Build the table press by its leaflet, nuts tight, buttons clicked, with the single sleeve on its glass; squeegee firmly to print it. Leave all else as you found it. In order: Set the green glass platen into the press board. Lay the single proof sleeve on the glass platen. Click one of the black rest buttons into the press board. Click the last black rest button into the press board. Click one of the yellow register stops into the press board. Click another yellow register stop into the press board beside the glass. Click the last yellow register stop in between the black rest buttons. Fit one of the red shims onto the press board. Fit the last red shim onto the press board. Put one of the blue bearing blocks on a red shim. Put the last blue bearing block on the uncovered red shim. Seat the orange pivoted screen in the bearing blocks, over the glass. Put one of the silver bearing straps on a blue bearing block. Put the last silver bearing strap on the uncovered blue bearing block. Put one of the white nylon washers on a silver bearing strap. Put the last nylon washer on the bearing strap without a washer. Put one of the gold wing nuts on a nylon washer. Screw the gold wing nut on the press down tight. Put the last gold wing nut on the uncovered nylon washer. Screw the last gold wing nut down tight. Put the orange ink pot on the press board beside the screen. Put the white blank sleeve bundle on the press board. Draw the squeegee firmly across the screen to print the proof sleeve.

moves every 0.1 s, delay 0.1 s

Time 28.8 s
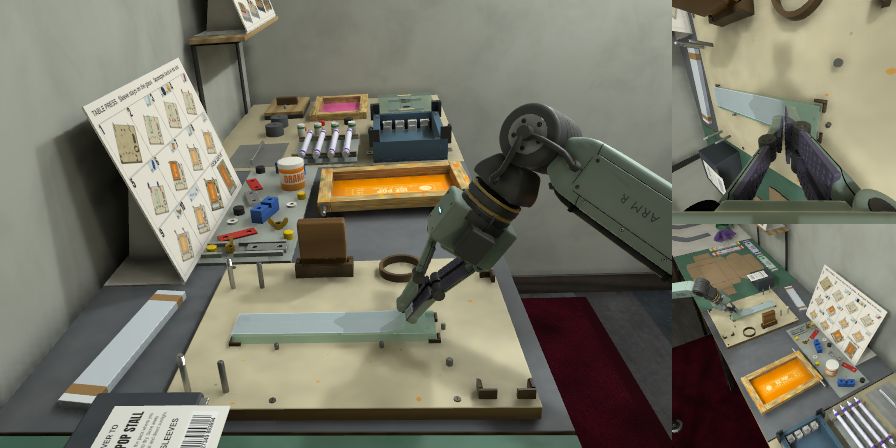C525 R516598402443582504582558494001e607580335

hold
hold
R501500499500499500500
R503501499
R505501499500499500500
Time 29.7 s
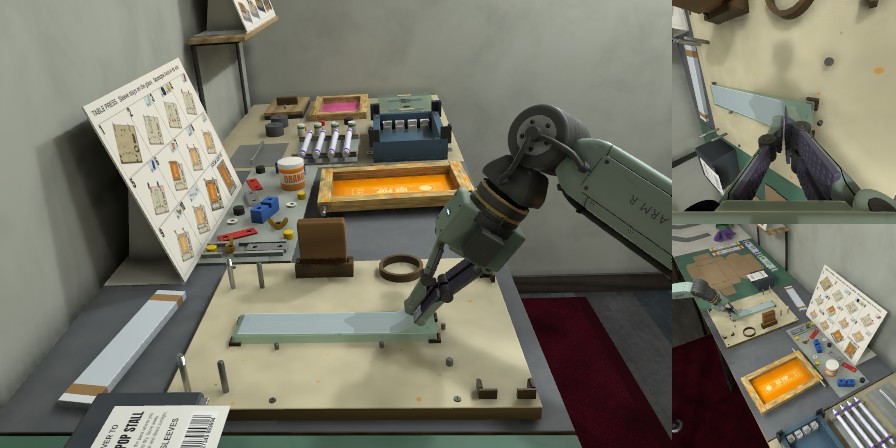C525 R518599401443582503582557495001e608580335

hold
hold
R500500500500500500513
hold
hold
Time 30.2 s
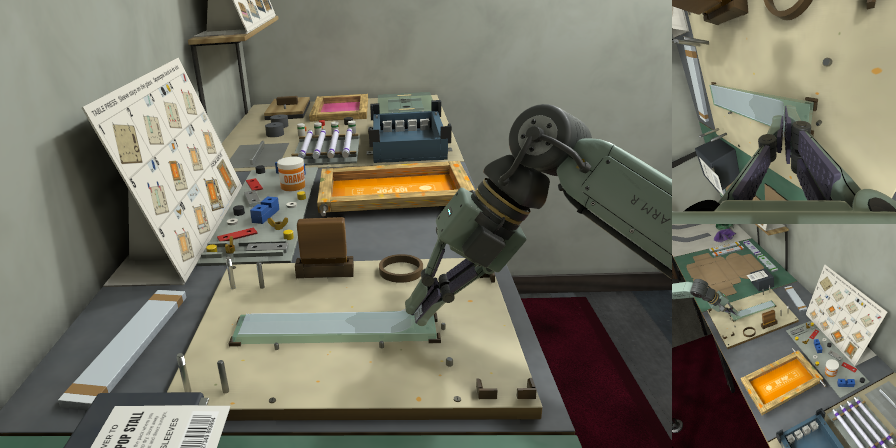C525 R519599401443582503582557495001e609580335

hold
hold
hold
R502500500
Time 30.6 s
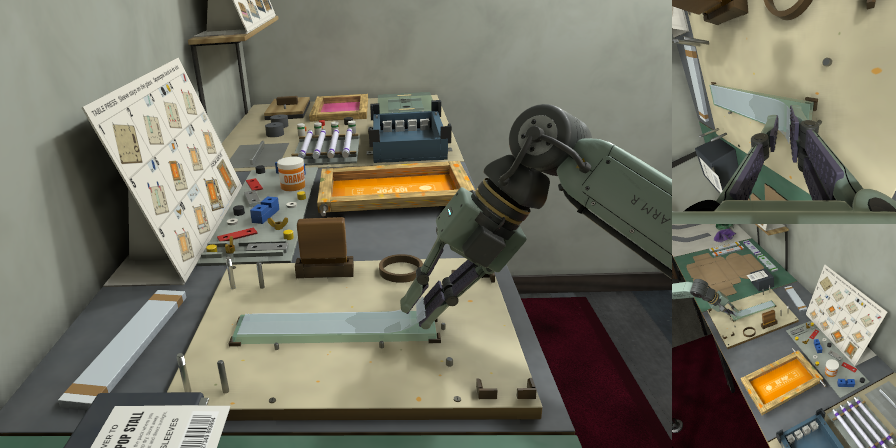C525 R519599401443582503582557495014e609580335

R505499500500501500500
R509499499500502500500
R513499498
R516493498498503498500
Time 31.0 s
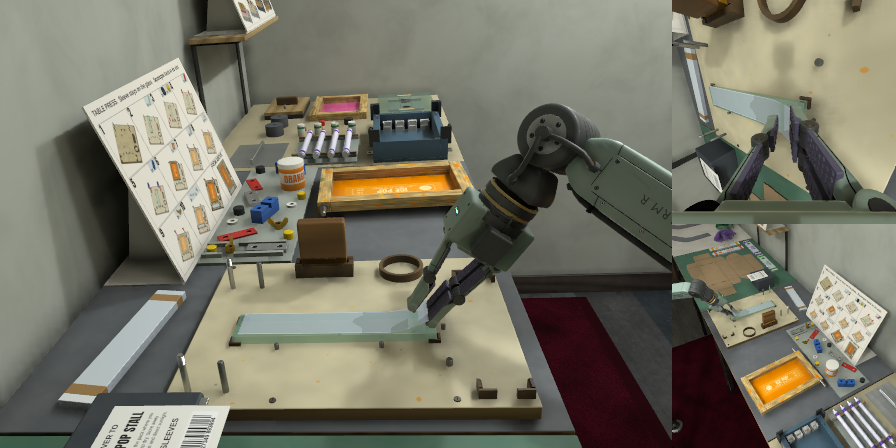C525 R521599401443582504582557494014e611580334

R516482499496506496500
R514472504493513492508
R511466513488522487500
R509464521485530484500
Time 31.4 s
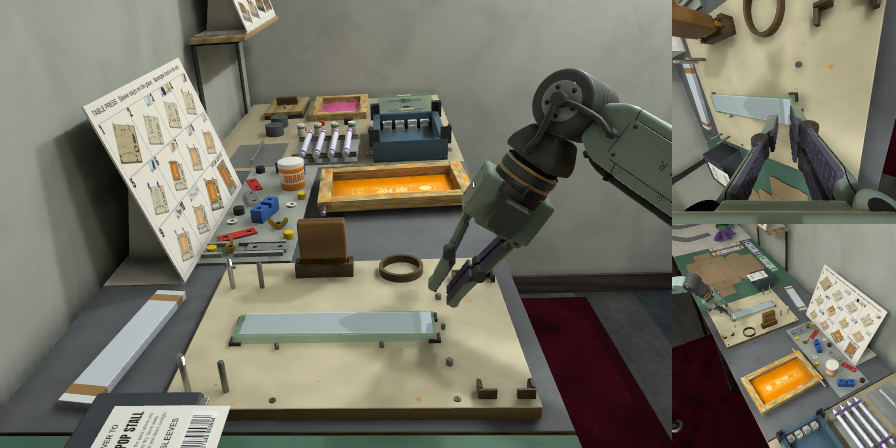C525 R528590402450587505584549478015e612574333

R507464525484534483500e463441518
R509467525485536484500e473436521
R514469525488537485500e478445523
R519473524491538485500e483456522
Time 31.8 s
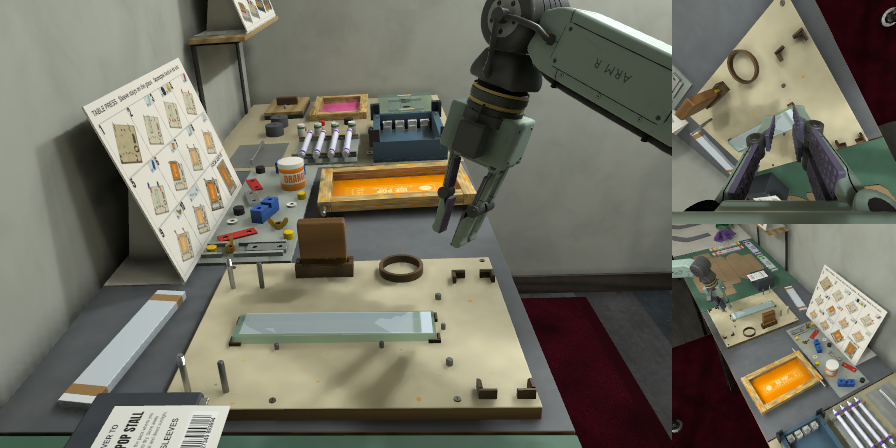C525 R532575412476597503568520430022e597549340

R522478523493537486500e483469521
R521482520494532488500e482482518
R517487515496525491500
R510492509498515494500
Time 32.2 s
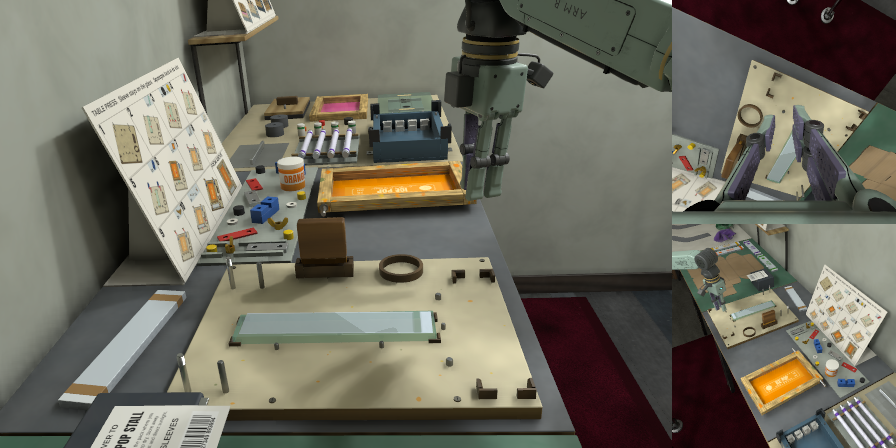C525 R540566422496600501527502404022e590535348

R504497503499506497500
hold
hold
hold
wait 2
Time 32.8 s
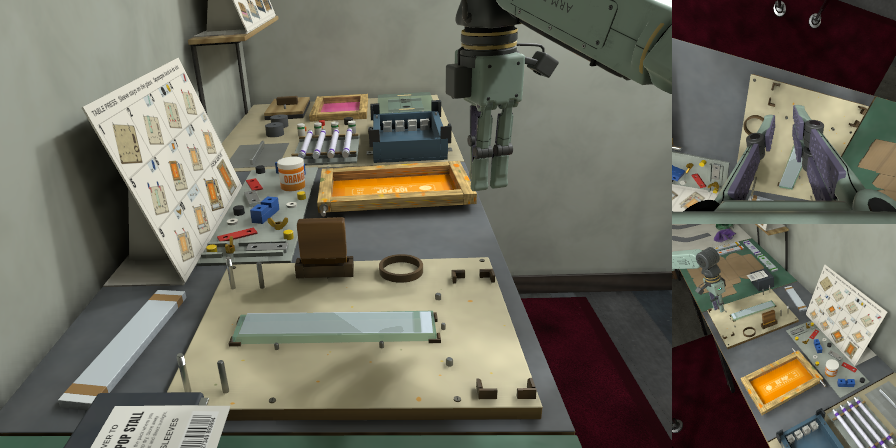C525 R542565423500600500519500402022e586534351

R499501501
hold
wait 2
B502499500
B507493500
